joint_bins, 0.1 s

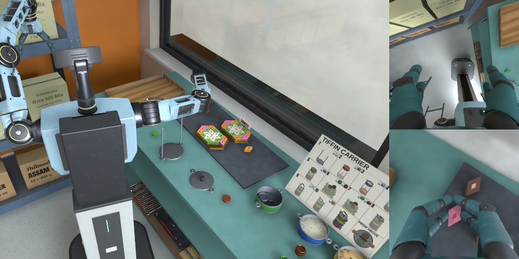R joints 54 75 -55 62 -107 68 -60, 495 -658 44, 25 -23 -94, -69 -72 0, 0, tips 19 -10 128, 19 6 127, -19 19 131, -19 -18 131. L joints 143 9 -134 43 -33 111 -67, 511 164 439, 0 0 -100, 0 -100 0, 112, tips 19 66 131, 19 -66 131, -19 -66 131, -19 66 131. Torso joints 634. Base. Camera -946 9 1083, 71 -32 -62, -35 -93 8

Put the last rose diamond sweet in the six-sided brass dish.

130 130 129 132 126 135 137 0 128 128 128 128 128 128 128 128 128 128 128 128 128 128 128 128 128 128 128 255 128 128 128 128 128 128 128 128 128 128 128 128 128 128 128 128
